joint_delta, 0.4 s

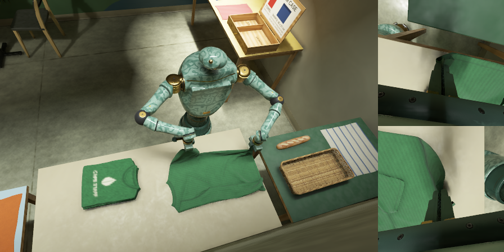R joints 94 54 -98 119 114 -99 6, 412 -233 956, 0 -1 -100, -100 0 0, 3. L joints 75 46 -86 94 -135 95 110, 491 253 869, 0 0 -100, 100 0 0, 2. Torso joints 342. Base. Camera 988 -478 2293, -48 20 -86, 26 96 8

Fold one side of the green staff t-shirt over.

R510469515422522489456498 L510486501473507505482498 B500500500
